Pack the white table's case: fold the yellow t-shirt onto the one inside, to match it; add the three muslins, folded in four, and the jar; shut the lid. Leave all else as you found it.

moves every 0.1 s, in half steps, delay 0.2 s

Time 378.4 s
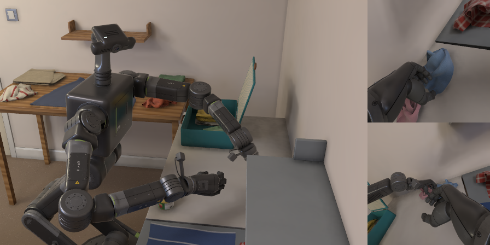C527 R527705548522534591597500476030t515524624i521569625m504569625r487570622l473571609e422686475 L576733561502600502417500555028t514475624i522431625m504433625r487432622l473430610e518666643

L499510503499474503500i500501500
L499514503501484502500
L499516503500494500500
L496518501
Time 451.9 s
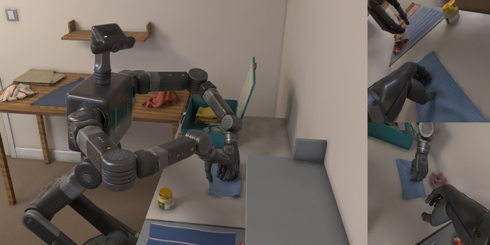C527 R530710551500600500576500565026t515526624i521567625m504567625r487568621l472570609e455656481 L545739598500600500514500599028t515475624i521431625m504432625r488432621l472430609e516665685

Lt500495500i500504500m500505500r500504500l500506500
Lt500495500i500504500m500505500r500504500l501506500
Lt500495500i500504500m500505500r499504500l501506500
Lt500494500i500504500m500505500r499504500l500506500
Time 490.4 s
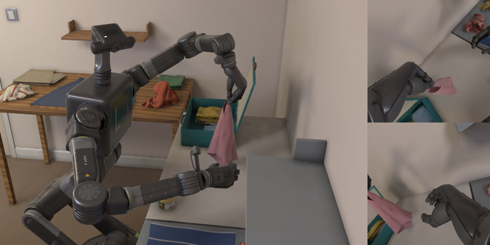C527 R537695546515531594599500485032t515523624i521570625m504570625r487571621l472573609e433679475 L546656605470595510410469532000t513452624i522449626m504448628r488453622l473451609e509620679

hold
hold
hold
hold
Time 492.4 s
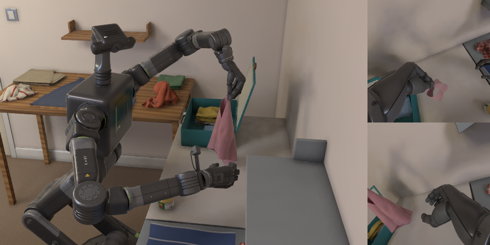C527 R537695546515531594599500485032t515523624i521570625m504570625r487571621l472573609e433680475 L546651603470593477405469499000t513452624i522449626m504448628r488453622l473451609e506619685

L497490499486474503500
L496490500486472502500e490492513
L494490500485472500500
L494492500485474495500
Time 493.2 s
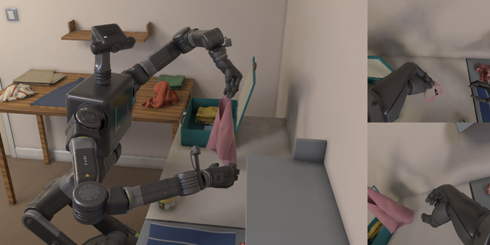C527 R537695546514531594599500485032t515523624i521570625m504570625r487571621l472573609e433680475 L545648601484585450410467472000t513452624i522450626m504448628r488453622l473451609e504618690

L492492497485476491500
L493494499487476490500
L493494499487474490500
L495494498485474491500
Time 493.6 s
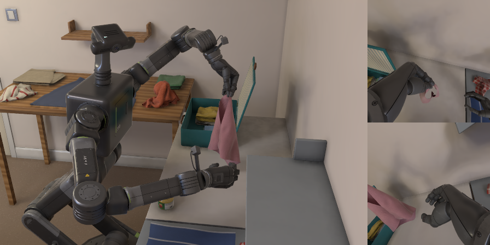C527 R537695546515531594599500485032t515523624i521570625m504570625r487571621l472573609e433680475 L545647600498581441414469460000t513452624i522450626m504448628r488453622l473451609e502617692

L494496496485474489500e491486499
L494496496485474489500
L491494495485474491500
L492496497485474491500
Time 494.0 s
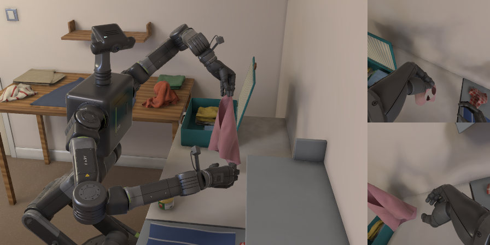C527 R537695546514531594599500485032t515523624i521570625m504570625r487571621l472573609e433680475 L545646598515574435419471448000t513452624i522450626m504448628r488453622l473451609e501615693

L494498496485474491500
L494498496487476490500
L495496498491484493500
hold
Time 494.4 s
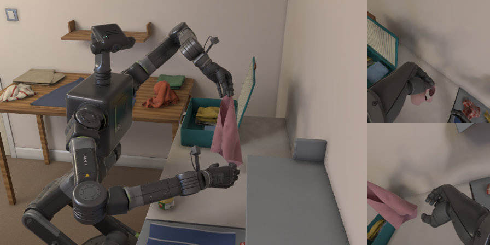C527 R537695546514531594599500485032t515523624i521570625m504570625r487571621l472573609e433680475 L545646597531567432428470438000t513452624i522450626m504448628r488453622l473451609e500613691

hold
hold
hold
hold
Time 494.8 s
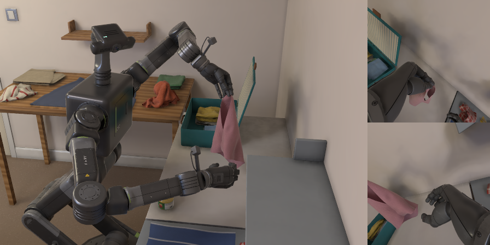C527 R537695546514531594599500485032t515523624i521570625m504570625r487571621l472573609e433680475 L544645597536564432430470435000t513452624i522450626m504448628r488453622l473451609e500612690

hold
hold
hold
hold
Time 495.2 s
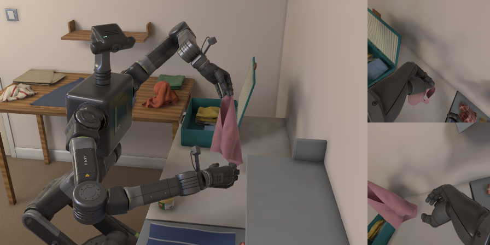C527 R537695546514531594599500485032t515523624i521570625m504570625r487571621l472573609e433680475 L544645597535564432430470435000t513452624i522450626m504448628r488453622l473451609e500612690

hold
hold
hold
hold
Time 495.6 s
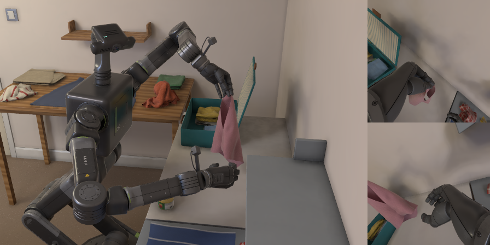C527 R537695546514531594599500485032t515523624i521570625m504570625r487571621l472573609e433680475 L544645597535564432430470435000t513452624i522450626m504448628r488453622l473451609e500612690

hold
hold
hold
hold
hold
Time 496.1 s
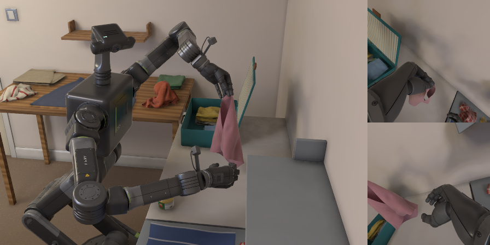C527 R537695546515531594599500485032t515523624i521570625m504570625r487571621l472573609e433680475 L544645597535564432430470435000t513452624i522450626m504448628r488453622l473451609e500612690

hold
hold
hold
L499498503494506502500
L500498504488514507500
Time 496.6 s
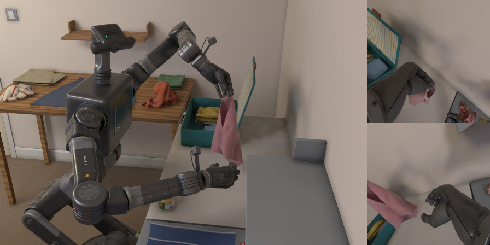C527 R537695546514531594599500485032t515523624i521570625m504570625r487571621l472573609e433680475 L544645597535564432430470435000t513452624i522450626m504448628r488453622l473451609e500612690

L500500506484518509500
L501500508484518509500
L502500506484518509500
L501498504482518509500
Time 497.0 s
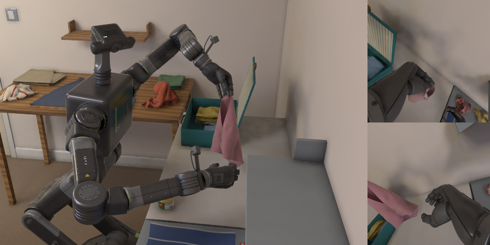C527 R537695546514531594599500485032t515523624i521570625m504570625r487571621l472573609e433680475 L544645597527560425426462444000t513452624i522450626m504449628r488453622l473451609e500616694

L501498504482518509500e498530531
L500500504484518509500
L500500504484518509500
L501500504484518509500
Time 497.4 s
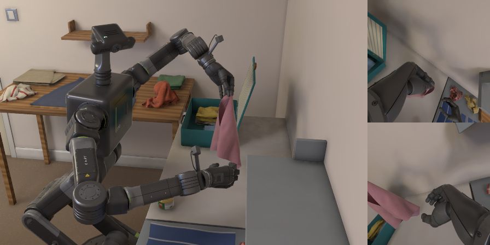C527 R537696546514531594599500485032t515523624i521570625m504570625r487571621l472573609e433680475 L545645597513552416423452458000t513452624i522449626m504448628r488453622l473451609e500622701

L501500504484518509500
L501500504484518509500
L501500502484520509500
L501500502483518507500
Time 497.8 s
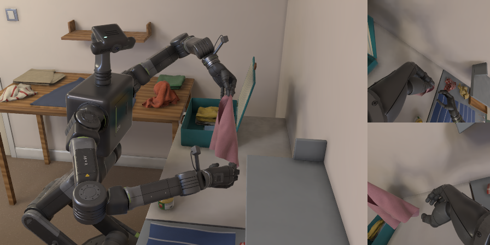C527 R537695547515531594599500485032t515523624i521570625m504570625r487571621l472573609e433680475 L545645597500543410422444473000t513452624i522449626m504448628r488453622l473451609e500628705

L501498502489512504500
hold
hold
L496500501
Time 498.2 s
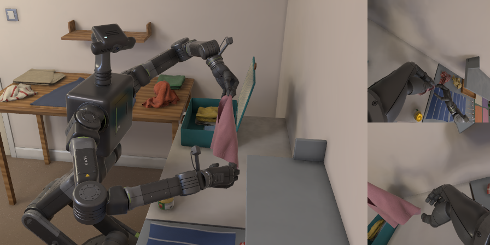C527 R537695547514531594599500485032t515523624i521570625m504570625r487571621l472573609e433680475 L545645597489535407422439486000t513452624i522449626m504448628r488453622l473451609e501634708

hold
hold
hold
hold
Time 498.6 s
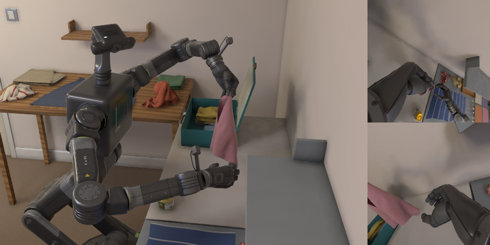C527 R537695547515531594599500485032t515523624i521570625m504570625r487571621l472573609e433680475 L545646597489535407422439486000t513452624i522449626m504448628r488453622l473451609e501634708

hold
hold
hold
L497498499
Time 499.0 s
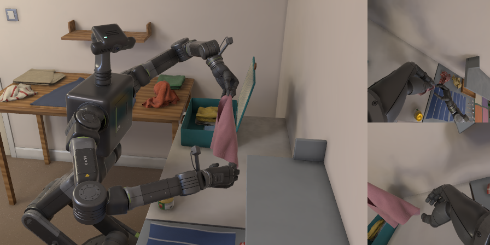C527 R537695547515531594599500485032t515523624i521570625m504570625r487571621l472573609e433680475 L545646597489535407422439486000t513452624i522449626m504448628r488453622l473451609e501634708

hold
hold
hold
hold
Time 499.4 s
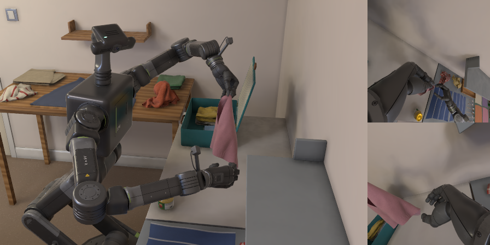C527 R537695547514531594599500485032t515523624i521570625m504570625r487571621l472573609e433680475 L545646597489535407422439486000t513452624i522449626m504448628r488453622l473451609e501634708

hold
hold
hold
hold
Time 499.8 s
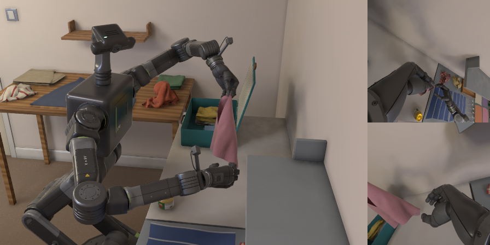C527 R537695547514531594599500485032t515523624i521570625m504570625r487571621l472573609e433680475 L545646597489535407422439486000t513452624i522449626m504448628r488453622l473451609e501634708

hold
hold
hold
R501486513494508502500 L501498504500494500500
R502476521489514504500 L505498507500490500500
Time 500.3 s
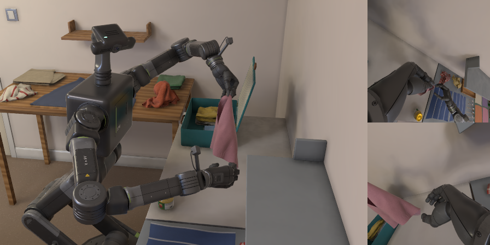C527 R537695547514531594599500485032t515523624i521570625m504570625r487571621l472573609e433680475 L545646597489535407422439486000t513452624i522449626m504448628r488453622l473451609e501634708

R502470525488514503500 L505496507500490500500
R499478520493510503500 L505498507500492500500
R499482518493510503500 L504498505500492500500
R499480518493510503500 L506498504500490500500e496488500
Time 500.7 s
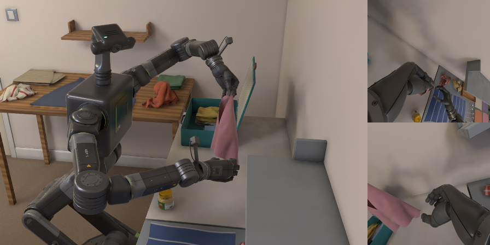C527 R538692550521537591597500478032t515523624i521570625m504570625r487571621l472573609e436669474 L546645597494535407423439482000t513452624i522449626m504448628r488453622l473451609e500633708

R501474523491512504500 L506496504500490500500
R502470527489516504500 L507496506500488500500
R504468531486518503500 L509500505500486500500
R505466533486518503500e532502511 L509498507500486500500
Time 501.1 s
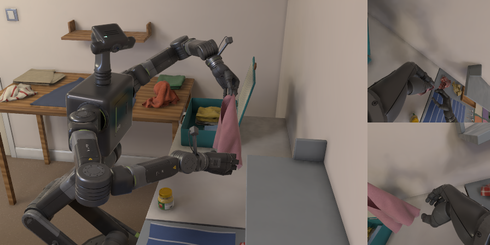C527 R538688554526542587596501471032t515523624i521570625m504570625r487571621l472573609e438663474 L548645598500535406424439477000t513452624i522449626m504448628r488453622l473451609e500632708

R505466533488518503500 L509498507500486500500
R505464533488518503500 L509496507500486500500
R505466533491520504500 L507498506500486500500
R503464535493520503500 L507498506500486500500
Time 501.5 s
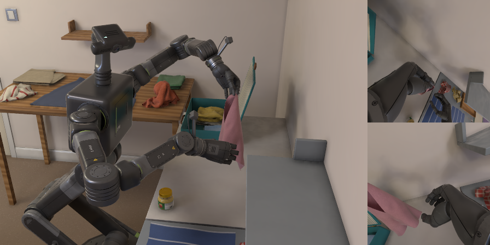C527 R540683559535550579591500459032t515523624i521570625m504570625r487571621l472573609e443664476 L550646599508535407427439470000t513452624i522449626m504448628r488453622l473451609e500631708

R503468535496520501500 L509498505500486500500
R503468535498522501500 L509498505500488500500
R505468535498522501500 L509498505500488500500
R504466537498522501500 L509498505500488500500
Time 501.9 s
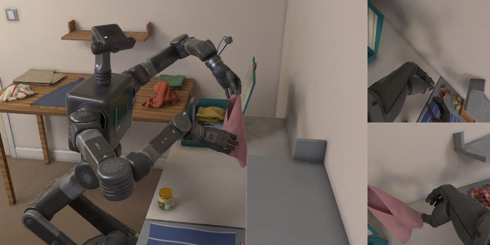C527 R541677565545554571585500447032t515523624i521570625m504570625r487571621l472573609e453663480 L553646600517535408430439464000t513452624i522449626m504448628r488453622l473451609e500629707

R504466537496522501500e561474544 L509498505500486500500
R505466539496522501500e560468547 L508498503500486500500
R507466538496522501500e560468551 L506498504500486500500
R507466538499520503500e556468557 L506498504500488500500
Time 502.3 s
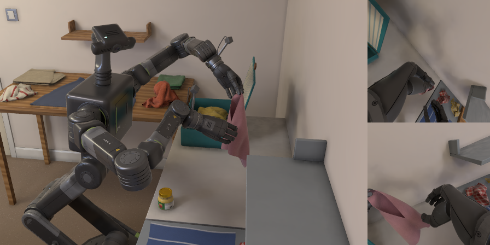C527 R543670572554556563576500435032t515523624i521570625m504570625r487571621l472573609e464660487 L555646601524535410433438458000t513452624i522449626m504448628r488453622l473451609e500628706

R507466538499522503500 L509498505500488500500
R505468535498518501500 L506496504500490500500
R502484521498512501500 L503498501500492500500
R500492506
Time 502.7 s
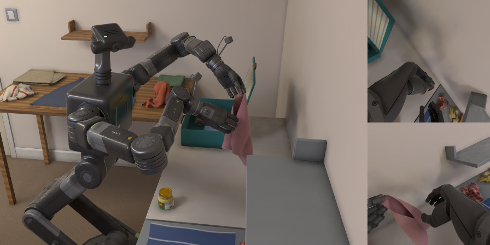C527 R545664579562557554565500424032t515523624i521570625m504570625r487571621l472573609e475653498 L557646602532535412437438453000t513452624i522449626m504448628r488453622l473451609e500627704

L497496497
R497498497
hold
hold
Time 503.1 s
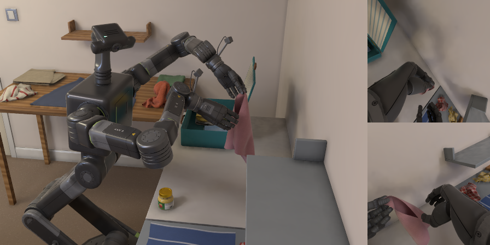C527 R545663581564558551563500422032t515523624i521570625m504570625r487571621l472573609e479651503 L558646602534535413438438451000t513452624i522449626m504448628r488453622l473451609e501626704

hold
hold
hold
hold
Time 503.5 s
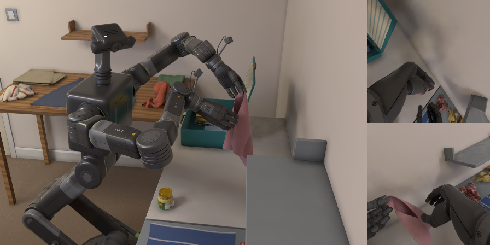C527 R545663581564558551563500422032t515523624i521570625m504570625r487571621l472573609e479651503 L558646602534535413438438451000t513452624i522449626m504448628r488453622l473451609e501626704

hold
R497498497 L497498499
hold
R497498497 L497498497
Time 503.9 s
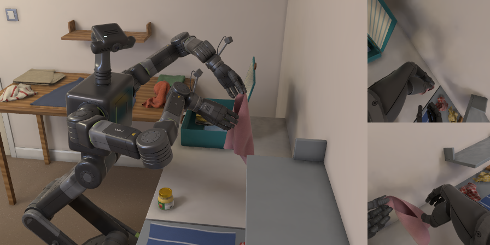C527 R545663581564558551563500422032t515523624i521570625m504570625r487571621l472573609e479652503 L558646602534535413438438451000t513452624i522449626m504448628r488453622l473451609e501626704

hold
hold
hold
hold
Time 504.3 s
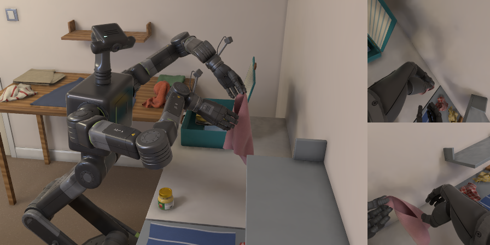C527 R545663581564558551563500422032t515523624i521570625m504570625r487571621l472573609e478652502 L558646602534535413438438451000t513452624i522449626m504448628r488453622l473451609e501626704

hold
hold
hold
hold
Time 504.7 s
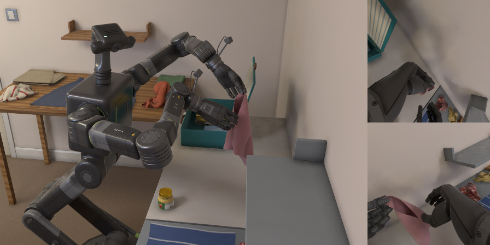C527 R545663581564558551563500422032t515523624i521570625m504570625r487571621l472573609e478652502 L558646602534535413438438451000t513452624i522449626m504448628r488453622l473451609e501626704

hold
hold
hold
hold
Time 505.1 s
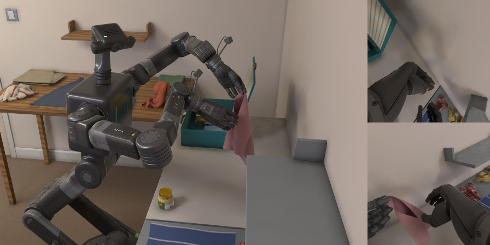C527 R545663581564558551563500422032t515523624i521570625m504570625r487571621l472573609e478652502 L558646602534535413438438451000t513452624i522449626m504448628r488453622l473451609e501626704

hold
hold
hold
hold
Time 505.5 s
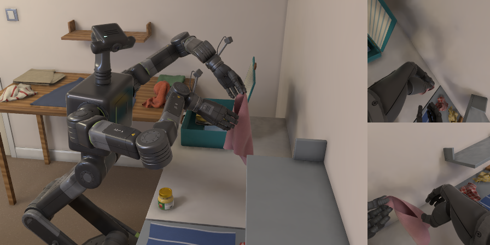C527 R545663581564558551563500422032t515523624i521570625m504570625r487571621l472573609e478652502 L558646602534535413438438451000t513452624i522449626m504448628r488453622l473451609e501626704

R504490505
R512482508
R516478513
R516480513
R516484513
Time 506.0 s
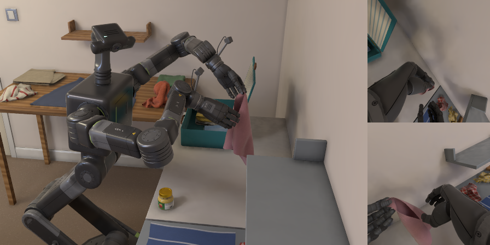C527 R547661582564558551563500422032t515523624i521570625m504570625r487571621l472573609e479651503 L558646602534535413438438451000t513452624i522449626m504448628r488453622l473451609e501626704

R518486512
R517490515
R519492514
R518496517e511496517
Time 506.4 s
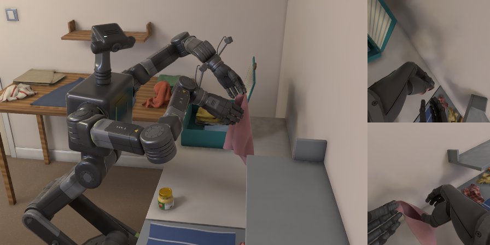C527 R551658584564558551563500422032t515523624i521570625m504570625r487571621l472573609e481650507 L558646602534535413438438451000t513452624i522449626m504448628r488453622l473451609e501626704

R518500517e511496517
R516502517e512496519 Le498496501
R516504517
R518504512
